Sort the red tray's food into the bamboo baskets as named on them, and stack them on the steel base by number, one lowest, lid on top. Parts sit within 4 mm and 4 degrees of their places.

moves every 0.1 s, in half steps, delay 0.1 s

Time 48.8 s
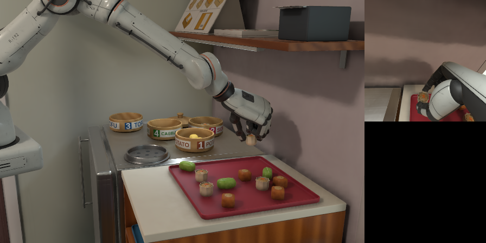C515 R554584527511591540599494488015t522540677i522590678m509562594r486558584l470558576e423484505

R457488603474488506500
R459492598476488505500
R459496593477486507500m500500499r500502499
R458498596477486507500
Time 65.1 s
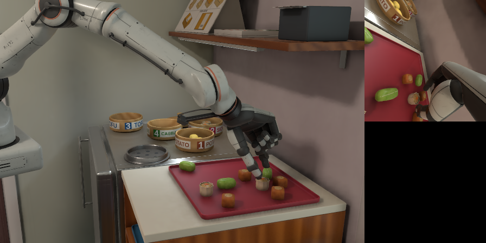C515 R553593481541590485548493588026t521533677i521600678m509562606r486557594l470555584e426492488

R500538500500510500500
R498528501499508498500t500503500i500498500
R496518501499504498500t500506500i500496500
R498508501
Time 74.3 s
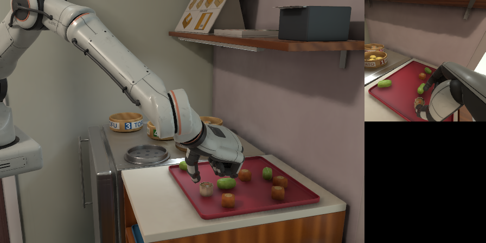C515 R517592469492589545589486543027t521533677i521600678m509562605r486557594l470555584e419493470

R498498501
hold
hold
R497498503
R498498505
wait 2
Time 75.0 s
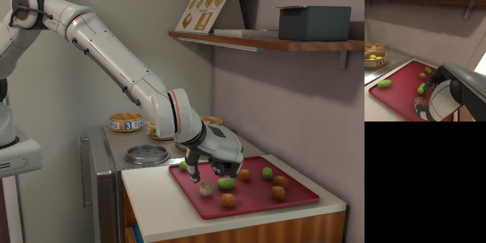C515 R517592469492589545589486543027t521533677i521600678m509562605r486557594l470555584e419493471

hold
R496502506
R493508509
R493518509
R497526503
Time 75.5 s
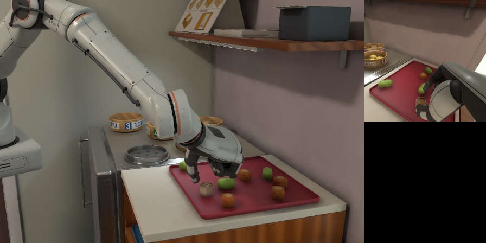C515 R516593470492589545589486543027t521533677i521600678m509562605r486557594l470555584e419493471

R498530501
R498528501t500504500i500498500
R498518501t500506500i500495500
R498508501
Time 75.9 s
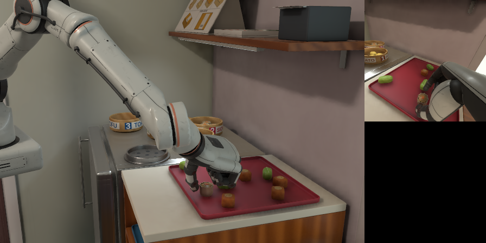C515 R516600471492589545589486543026t521533677i521599678m509562605r486557594l470555584e420495470

R498502501t500505500i500495500
Rt500504500i500495500
Rt500504500i500495500
Rt500501500i500499500
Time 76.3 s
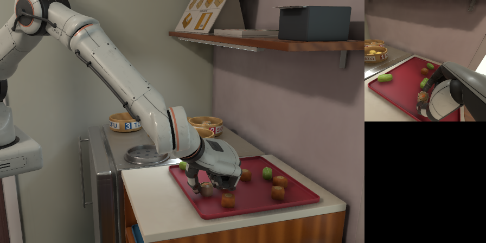C515 R516601471492589545589486543017t521540677i522594678m509562605r486557594l470555584e421496470

Rt500503499i500497499m500500499r500500499l500500499
Rt501506498i501494498m500499495r500500496l500500496
R498496501l501500496
R498480501t500506499i500494499m500500495r500500496l501501496
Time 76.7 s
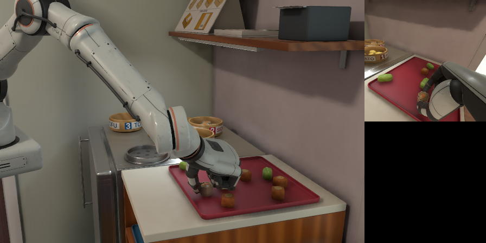C515 R516601471492589545589486543014t522541676i522592678m509562602r486557591l470555582e421496470

R498460501m500500495r500500496l501501496
R497446503r500500496
R498440512500498500500t501506499m500500496r500501496l500501497
R499440535500494500500m500500496r500501496l500501497
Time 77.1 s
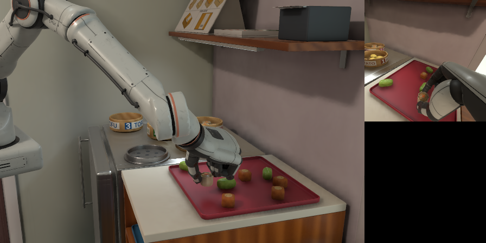C515 R516592471492589545589486543014t521541677i521592678m509562597r486557586l470556577e419492471

R501444562502492499500
R501460590502488499500m500501497r499501497l500501498
R501480605502482499500
R501494611504480499500r499502499
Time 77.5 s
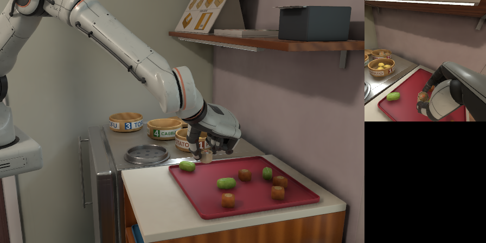C515 R516583486489589544585485550014t521541677i521592678m509563593r486558583l469558574e416485478

R500498610506480498500
R499500612504480499500
R501498611503480497500
R500498610505482496500
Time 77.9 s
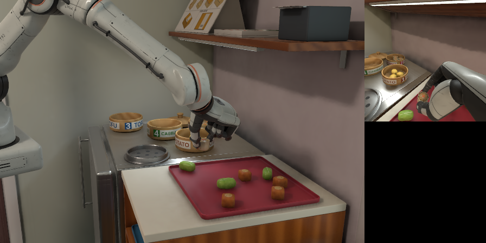C515 R516583511483588544576483562014t521541677i521592678m509563592r485559582l469558574e419484487

R500498610506482498500
R499500612504480499500
R501498611503480497500
R501498611505482496500
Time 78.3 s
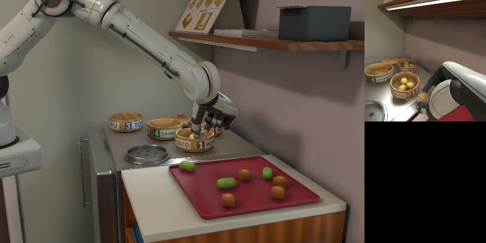C515 R516583535478588543566481573014t521541677i521592678m509563592r485559582l469558574e423486496

R498498610505482496500
R498498610504482499500
R501496611504482499500
R500498610505482496500
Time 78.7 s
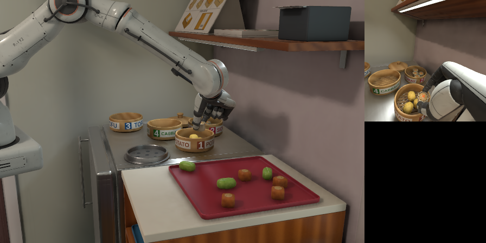C515 R516583559473587541554479581014t521541677i521592678m509563592r485559582l469558574e427489506

R500498610505482496500
R500498610505482496500
R500498610505482496500
R500498610503482497500
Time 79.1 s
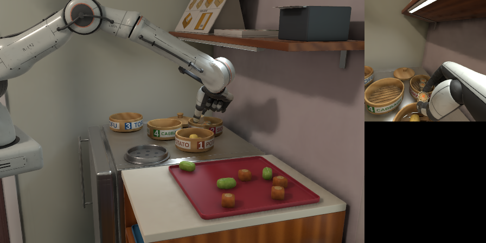C515 R517583584469587539541476588014t521541677i521592678m509563592r485559582l469558574e432497517

R500500610503484497500
R501504605506486498500
R501508594506490498500
R500516571504496499500
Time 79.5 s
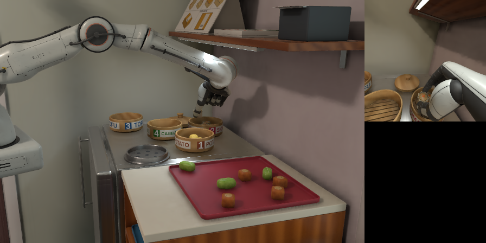C515 R517583607465587536529474592014t521541677i521592678m509563592r485559582l469558574e437510528

R500526549
R501540523
R501548504
R507544495
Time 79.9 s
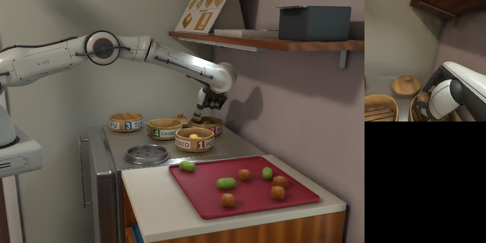C515 R516591617464586536527473592014t521542677i521592678m509563592r485559582l469558574e439519534

R511534496t500504499i501496499r500501499
R508526499t500501500i500499500r500500499
R504516499t500499500i500501500r500499500
R502506499t500499500i500501500r500499500
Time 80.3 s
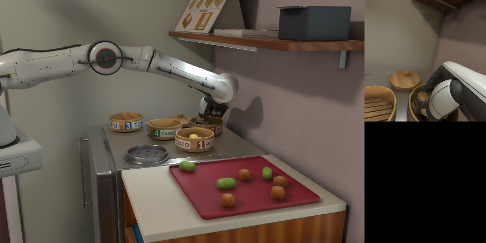C515 R519598617465586536528473592015t521541677i521592678m509563592r486560582l469558574e441527534

Rt500498500i500502500
Rt500497500i500502500r500501500
Rt500497500i500503500
hold
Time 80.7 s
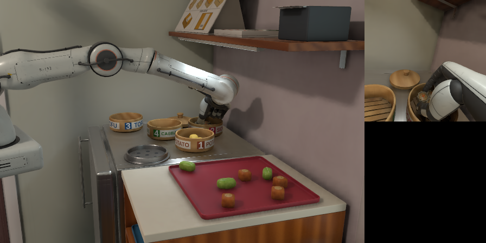C515 R519599616465586537528472592019t521538677i521595678m509563592r486559582l469558574e441528534

hold
Rm500498505r500499503l501498505
R497488499m500500508l500499505
R497470499m499499509r500498509l500499504
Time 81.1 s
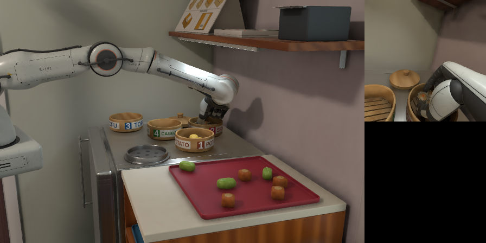C515 R519599616465586537528472592021t521537677i521597678m509562595r486559584l469557577e441528534

R498454494t500497500i500502500m499500507l500500502
R494448485r500499506l501500502
R490452463499500498500m500500503r500500503l501500502
R483464434497502497500m500501503r500500502l500500502
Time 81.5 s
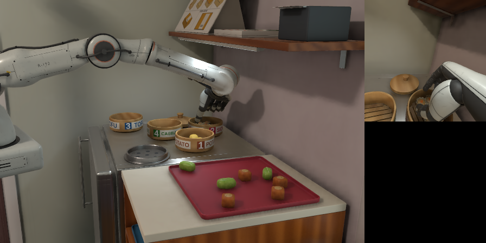C515 R518589614465586537528472592024t521534677i522599678m509561603r486557592l469557580e440522533

R483474408496510495500l500500502
R489482395493518494500l500500502
R498490391490520491500
R509496391489522489500l501499502
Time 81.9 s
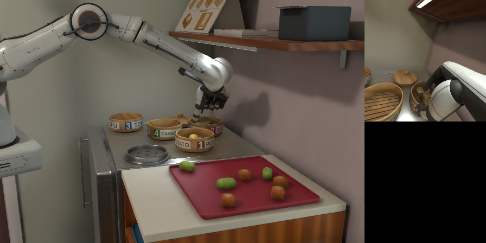C515 R516585594473589537536474589025t521534677i522599678m509562605r486557593l469557583e434501525

R520500391489522489500
R524502392489522489500
R527504393489524487500
R527504395489524487500
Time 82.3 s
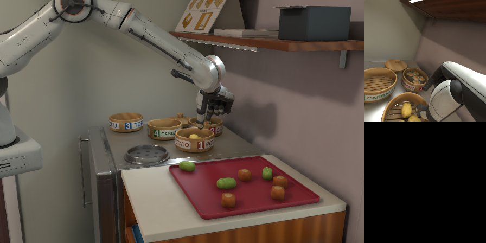C515 R522585571488593534549476584025t521534677i522599678m509562605r486557594l470556584e427489515

R526502397489524489500
R526502397489524489500
R527502395489524487500
R527504395487524488500
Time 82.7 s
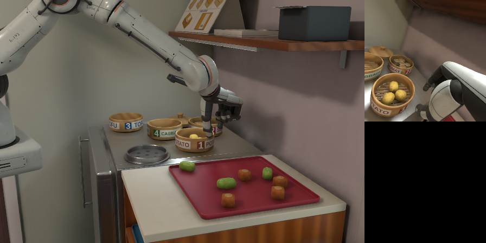C515 R529586547502596529562476575025t521534677i522599678m509562605r486557594l470556584e422484507

R531504398487524488500
R535506403489524487500
R541506402488524492500
R547506406487522501500
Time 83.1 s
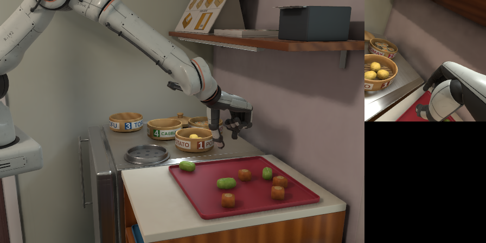C515 R537588525514597520573476564025t521534677i522599678m509562605r486557594l470556584e420481501

R557506409488522507500
R562506413488524509500
R568506415487524510500
R569508419488520509500
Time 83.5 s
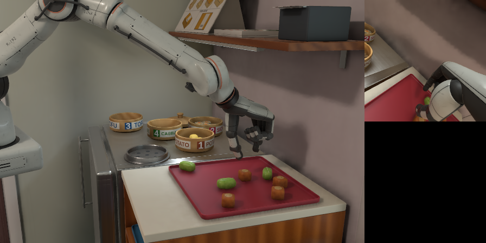C515 R550590504510599510584486552025t521534677i522599678m509562605r486557594l470556584e425488496

R565508425490516506500
R555506433493510503500
R542504449
R530504462499502496500
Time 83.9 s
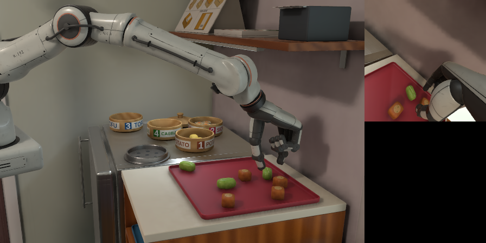C515 R563592488505600504589494544025t521534677i522599678m509562605r486557594l470556584e434504491

R515502479
R505498491
R500498500
hold
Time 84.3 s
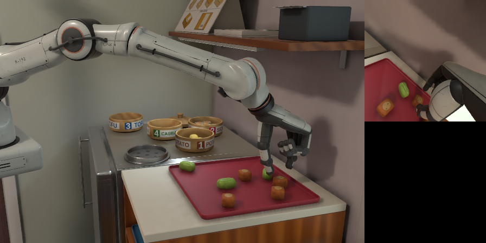C515 R566593483506600503590493544025t521534677i522599678m509562605r486557594l470556584e437512489

hold
R498514501500504500500
R498532501500508500500
R498540501500510500500
